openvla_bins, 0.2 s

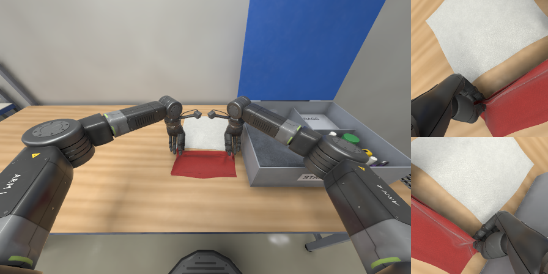R 109 71 635, 0 99 12, 0 -12 99, 0, tips 15 39 124, 22 51 126, 4 49 125, -13 47 121, -28 49 110. L -115 71 635, 0 99 12, 0 12 -99, 0, tips 17 -41 123, 22 -52 126, 4 -46 125, -13 -47 122, -28 -49 109. Base. Head 0 38. Camera 526, 0 -72 -69

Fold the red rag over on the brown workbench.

128 127 134 125 128 128 0 128 128 128 128 128 128 128 128 128 128 128 128 128 128 128 128 127 134 125 127 129 0 128 128 128 128 128 128 128 128 128 128 128 128 128 128 128 128 128 128 128 128
